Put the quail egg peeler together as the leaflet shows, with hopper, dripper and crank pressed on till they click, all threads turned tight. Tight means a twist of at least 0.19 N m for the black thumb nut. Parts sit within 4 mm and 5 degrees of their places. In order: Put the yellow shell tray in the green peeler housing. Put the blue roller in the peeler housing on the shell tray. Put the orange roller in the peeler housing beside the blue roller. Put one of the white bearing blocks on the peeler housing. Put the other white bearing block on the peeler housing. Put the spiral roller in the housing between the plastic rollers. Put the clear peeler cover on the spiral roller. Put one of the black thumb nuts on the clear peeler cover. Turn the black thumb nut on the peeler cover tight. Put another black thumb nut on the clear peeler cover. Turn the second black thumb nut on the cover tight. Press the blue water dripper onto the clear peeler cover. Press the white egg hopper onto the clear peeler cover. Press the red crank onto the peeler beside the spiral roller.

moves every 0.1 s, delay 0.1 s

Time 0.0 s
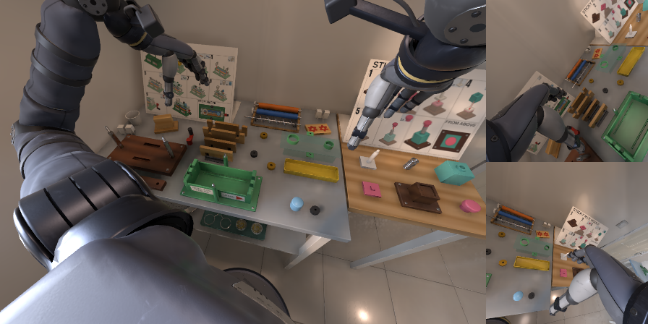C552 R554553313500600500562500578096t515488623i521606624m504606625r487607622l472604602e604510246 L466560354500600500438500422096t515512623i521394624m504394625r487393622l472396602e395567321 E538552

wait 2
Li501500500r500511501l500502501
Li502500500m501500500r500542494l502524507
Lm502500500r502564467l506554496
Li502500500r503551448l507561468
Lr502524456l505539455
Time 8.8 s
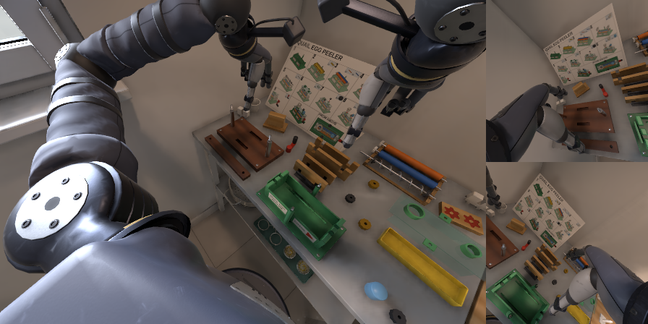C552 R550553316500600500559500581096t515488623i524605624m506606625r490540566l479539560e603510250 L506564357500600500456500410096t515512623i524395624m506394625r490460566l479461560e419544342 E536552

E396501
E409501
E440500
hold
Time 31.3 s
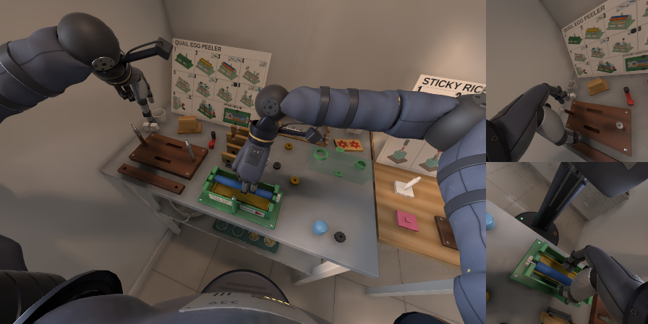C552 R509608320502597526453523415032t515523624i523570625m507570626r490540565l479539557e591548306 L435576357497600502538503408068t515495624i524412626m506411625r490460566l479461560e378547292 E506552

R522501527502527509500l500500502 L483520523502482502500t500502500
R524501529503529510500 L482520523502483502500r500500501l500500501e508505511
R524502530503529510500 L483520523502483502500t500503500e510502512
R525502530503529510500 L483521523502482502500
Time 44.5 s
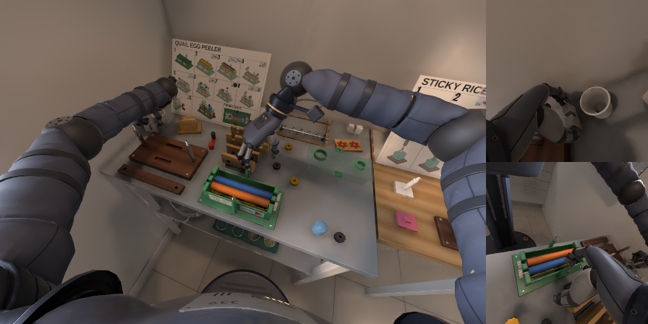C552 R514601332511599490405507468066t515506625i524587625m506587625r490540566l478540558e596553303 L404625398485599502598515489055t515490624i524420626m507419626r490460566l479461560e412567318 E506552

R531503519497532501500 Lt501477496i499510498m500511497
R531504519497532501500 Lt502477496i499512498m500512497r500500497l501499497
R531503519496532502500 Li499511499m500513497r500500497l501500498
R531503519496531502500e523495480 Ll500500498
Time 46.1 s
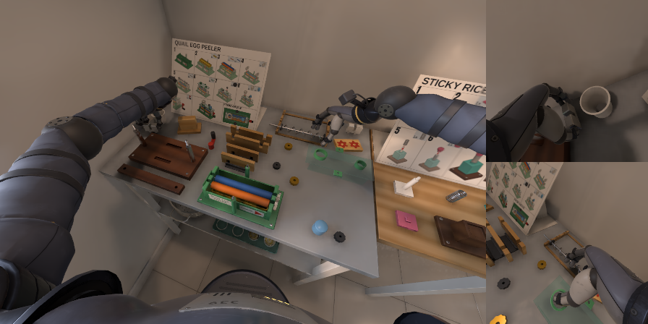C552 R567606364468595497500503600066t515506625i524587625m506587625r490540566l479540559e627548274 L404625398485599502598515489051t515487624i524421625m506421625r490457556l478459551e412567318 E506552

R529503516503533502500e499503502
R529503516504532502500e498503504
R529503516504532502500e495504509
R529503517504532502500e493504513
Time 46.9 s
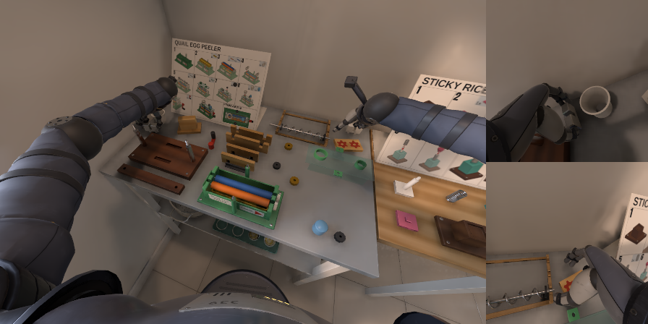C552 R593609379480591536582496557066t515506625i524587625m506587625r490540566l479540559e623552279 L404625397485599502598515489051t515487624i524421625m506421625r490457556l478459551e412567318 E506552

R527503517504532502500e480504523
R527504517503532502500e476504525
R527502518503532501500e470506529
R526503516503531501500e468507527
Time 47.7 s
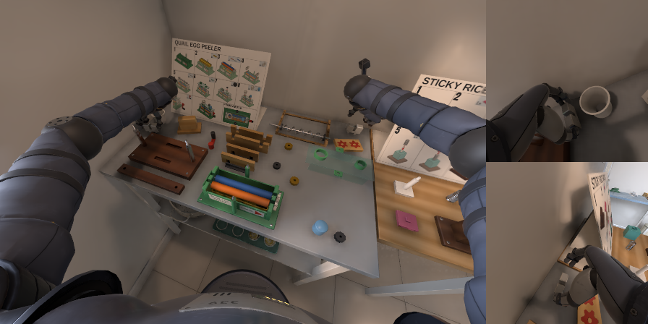C552 R616611393513587548597500474066t515506625i524587625m506587625r490540566l479540559e602557299 L404625397485599502598515489051t515487624i524421625m506421625r490457556l478459551e412567318 E506552

hold
R501500500
hold
hold
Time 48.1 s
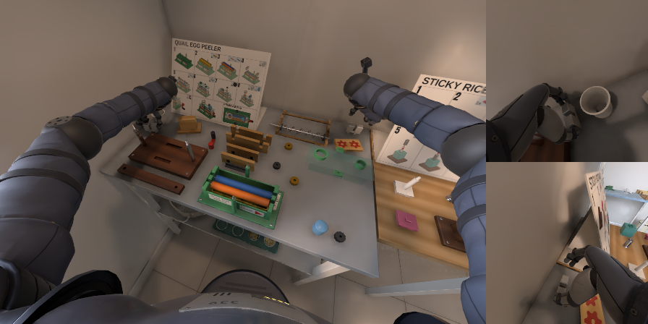C552 R617611394515586548595500470066t515506625i524587625m506587625r490540566l479540559e601557300 L404625398485599502598515489051t515487624i524421625m506421625r490457556l478459551e412567318 E506552

hold
L500489499
L501479499
L505476496500502500500
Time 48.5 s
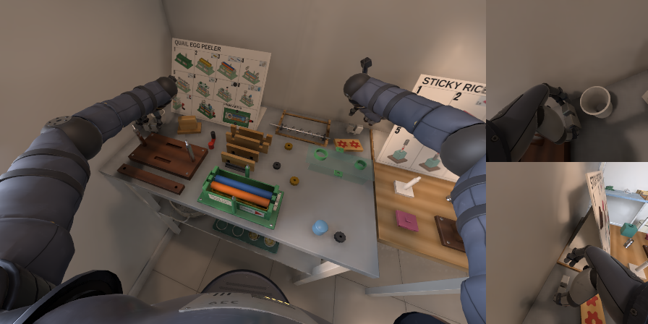C552 R617611394515586548596500471066t515506625i524587625m506587625r490540566l479540559e600557300 L404624397485599502598515489051t515487624i524421625m506421625r490457556l478459551e412566317 E506552

L510479492500505500500
L518481486500508500500
L525482480500511500500
L532481475499514500500e480489490
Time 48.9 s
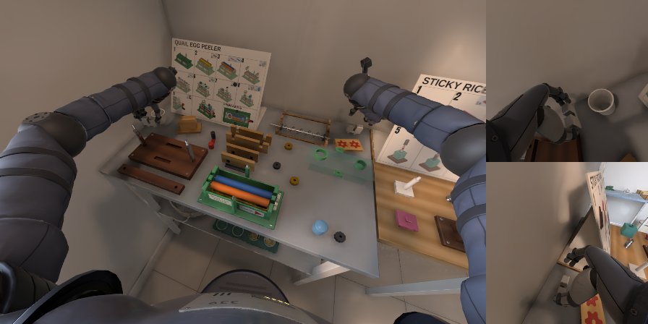C552 R617611394515586548596500471066t515506625i524587625m506587625r490540566l479540559e601557300 L409614394485599503597516483051t515487624i524421625m506421625r490457556l478459551e406563315 E506552

L537479472499516500500
L539478470499517500500
L539478470499518500500
L539478471500518500500
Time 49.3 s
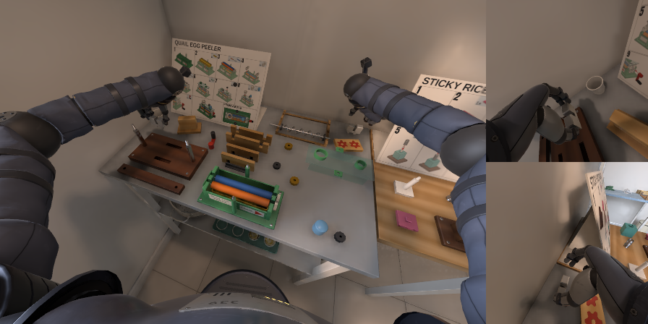C552 R617611394515586548596500471066t515506625i524587625m506587625r490540566l479540559e600557300 L424605383485599506591516461051t515487624i524421625m506421625r490457556l478459551e398559311 E506552

L540478471500518499500
L540478470499517499500e500485501
L540478470499517500500e501472503
Re500498500 L541481470499518500500e505465504
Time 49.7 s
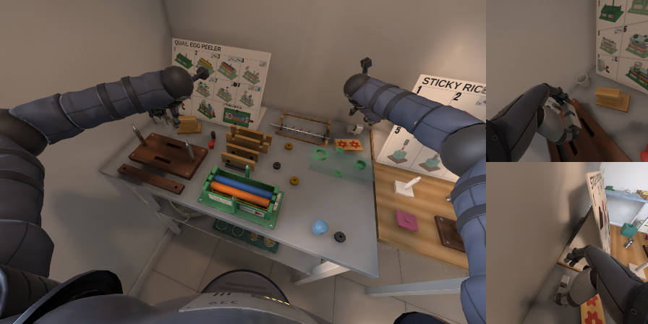C552 R617611394515586548596500471066t515506625i524587625m506587625r490540566l479540559e601557300 L441596370488599511577516438051t515487624i524421625m506421625r490457556l478459551e396555310 E506552

L542486469499518500500t502477496i498512498m500511498e507464504
L541493469499519500500e511473505
L541498469499519500500e513478506
L542502469499518499500e517482508
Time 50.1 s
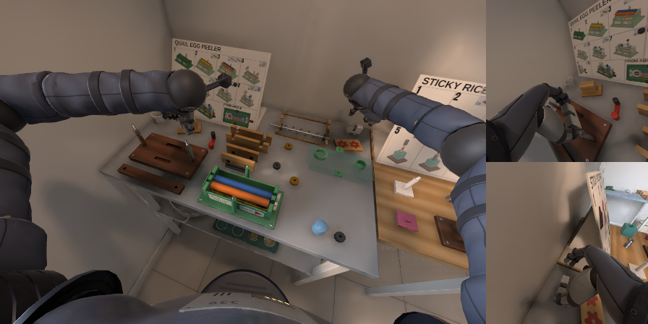C552 R617611394515586548596500471066t515506625i524587625m506587625r490540566l479540559e600557300 L458590357490599514558517420051t515487624i523421625m506421625r490457556l478459551e399542312 E506552

L542503469499518499500e520489510
L542504469499519500500e522498512
L541504469500519500500e524499512
L541504469500519500500e527499512
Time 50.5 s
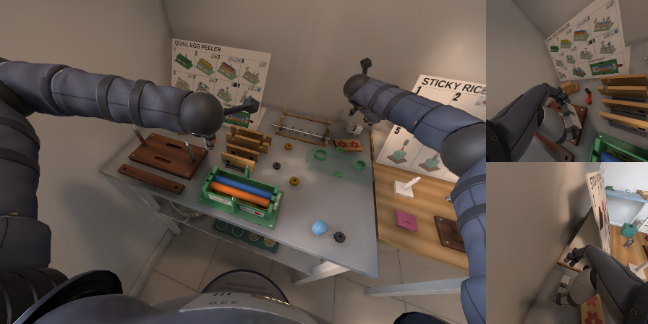C552 R617612394515586548596500471066t515506625i524587625m506587625r490540566l479540559e600557300 L476592344494599515533516407051t515487624i523421625m506421625r490457556l478459551e407537316 E506552

L541504469499518500500e529499512
L541505469499518499500e531501511
L541507469500519499500e533502510
L540511470500519500500
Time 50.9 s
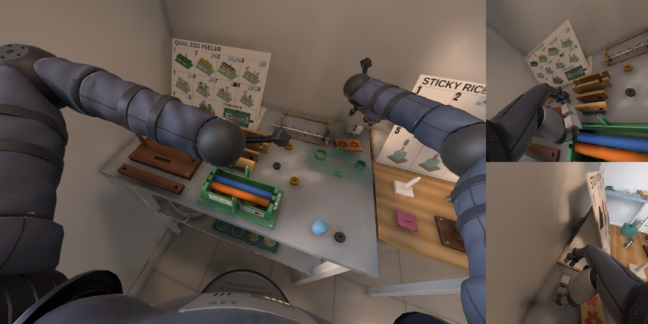C552 R617611394515586548596500471066t515506625i524587625m506587625r490540566l479540559e600557300 L494593330499599516507516401051t515487624i523421625m506421625r490457556l478459551e420536321 E506552

L539516470500518500500
L539520471500517500500
L537523472499516499500e537513505
L530520477499514499500
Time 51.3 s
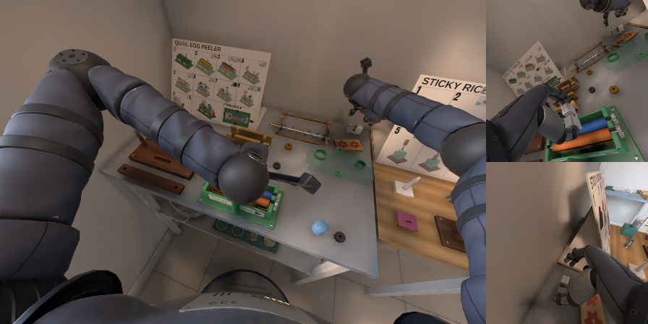C552 R617611394515586548596500471066t515506625i524587625m506587625r490540566l479540559e600557300 L511600317502599516480516403051t515487624i523421625m506421625r490457556l478459551e437540325 E506552

L522514484500510499500
L512508491500506500500
L505503496
hold
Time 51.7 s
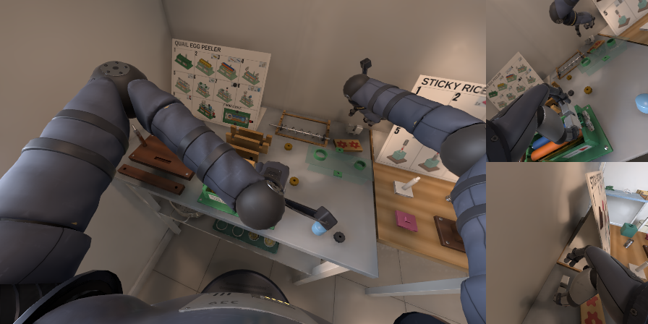C552 R617612394515586548596500471066t515506625i524587625m506587625r490540566l479540559e600557300 L522607310505599515465516408051t515487624i523421625m506421625r490457556l478459551e447545326 E506552

hold
hold
L501505500499502500500
L502511501499503501500
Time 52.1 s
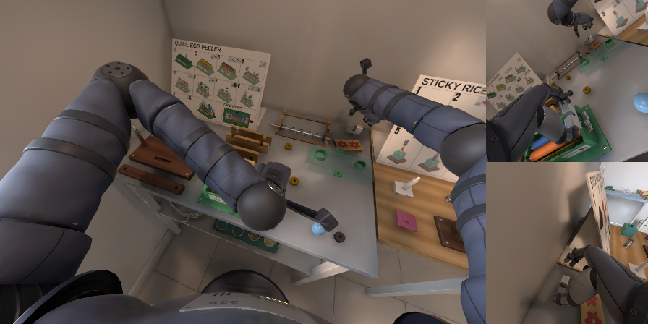C552 R617612394515586548596500471066t515506625i524587625m506587625r490540566l479540559e600557300 L522607309505599514464515408051t515487624i523421625m506421625r490457556l478459551e447545326 E506552

L501512501499502502500
L501510500
L501508500
L500507500t500477496m501511498
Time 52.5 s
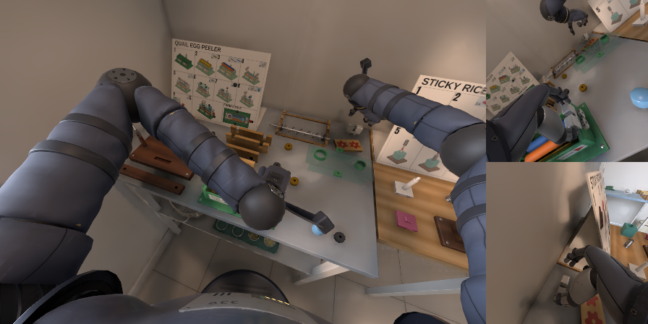C552 R617612394515586548596500471066t515506625i524587625m506587625r490540566l479540559e600557300 L523612309504599513462513409051t515487624i523421625m506421625r490457556l478459551e447547326 E506552

hold
hold
hold
Lt500488499i499506500m500506499
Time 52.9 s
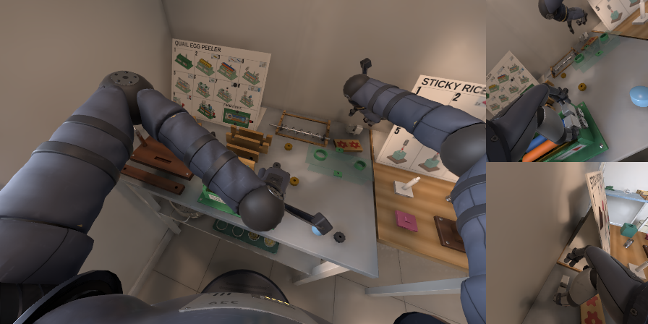C552 R617612394515586548596500471066t515506625i524587625m506587625r490540566l479540559e600557300 L523613310504599513462513409051t514487624i523421625m507421625r490457556l478459551e447548326 E506552

Lt501500500i500500501m499500500
Lt500501500i500498500m500499500
Lt500503500i500497500m500497500
Lt500503500i500496499m500496500
Lt500505500i500495500m500494500r500501502l500501501
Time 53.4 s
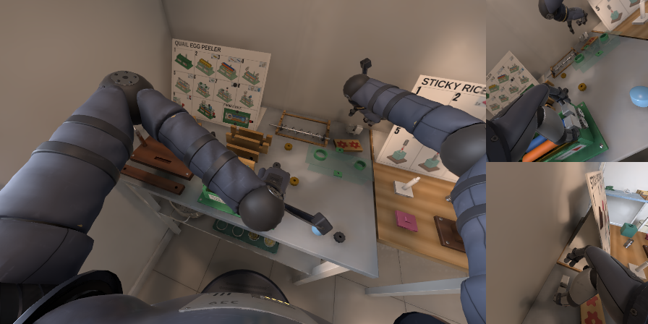C552 R617612394515586548596500471066t515506625i524587625m506587625r490540566l479540559e600557300 L523613310504599513462513409055t514489624i523419626m507419626r490457556l478459551e447548326 E506552

Lt501503500m500496500r500504503l501503503
Li500498500r500501505l501502505
R499504500 L500494500r500501503e500492500
R498515500 L499483500r500499505l500500502
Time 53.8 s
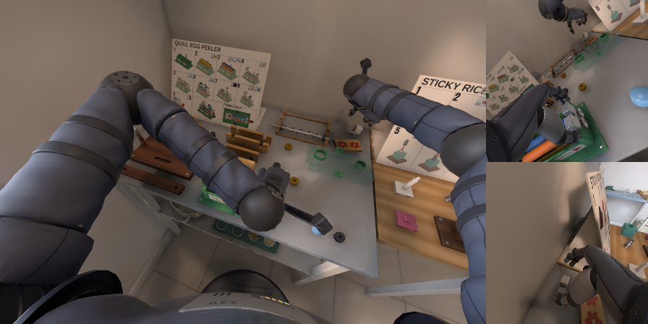C552 R617612394515586548596500471066t515506625i524587625m506587625r490540566l479540559e600557300 L523613310504599513462513409064t515493625i524414626m507414626r490460559l479461554e447548326 E506552

R498524500 L496476501500501499500l500499503
R499526500 L490477505499501498500r500499503l500500504
R499522500 L481481511498501497500r500500502l500500503
R499517500 L472487515496502496500
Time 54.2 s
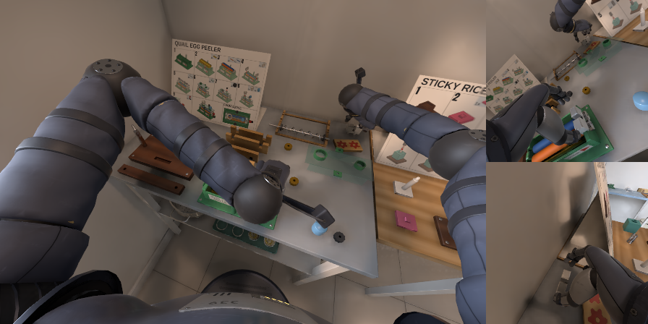C552 R617619394514586548596500471066t515506625i524587625m506587625r490540566l479540559e598562301 L521606310505599513461514409064t515493624i524414625m507414626r490459563l478461557e442543326 E506552

R499512500t500504500i500495500m500495500 L464490519495503495500r500501501e431495486
L457489523494503494500r500501501e419496475
Rt500504500i500495500m500495500 L452488525493503493500e415500463
Rt500504500i500495500m500495500 L451488526493503493500e419502454
